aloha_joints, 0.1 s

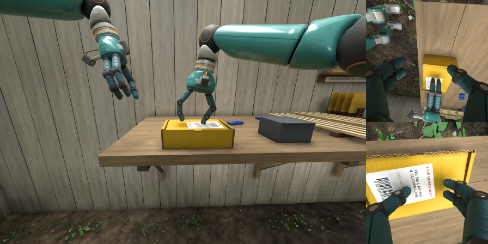R joints 98 30 -47 68 76 -97 -41, 599 -8 88, 2 20 -98, -8 98 20, 57, tips 0 -37 145, 12 37 147, -12 37 147. L joints 101 66 -58 85 109 -92 -129, 549 180 169, -6 -33 -94, 99 8 -9, 72, tips 0 45 145, 12 -44 146, -12 -44 146. Torso joints 412. Base. Head 3 14. Camera 193 5 172, 97 5 -24, 5 -100 0
[1.769, 1.151, -1.009, 1.490, 1.904, -1.603, -2.255, 0.57, 0.000, 0.045, 0.145, 0.012, -0.044, 0.146, -0.012, -0.044, 0.146, 1.705, 0.522, -0.818, 1.181, 1.319, -1.688, -0.718, 0.45, 0.000, -0.037, 0.145, 0.012, 0.037, 0.147, -0.012, 0.037, 0.147, 0.412, 0.000, 0.000, 0.000, 0.054, 0.240]

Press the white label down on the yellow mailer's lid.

[1.770, 1.150, -1.009, 1.490, 1.904, -1.604, -2.254, 0.58, 0.000, 0.046, 0.145, 0.012, -0.045, 0.146, -0.012, -0.045, 0.147, 1.712, 0.543, -0.795, 1.188, 1.344, -1.708, -0.724, 0.47, 0.000, -0.040, 0.146, 0.012, 0.039, 0.147, -0.012, 0.039, 0.147, 0.412, 0.000, 0.000, 0.000, 0.054, 0.240]
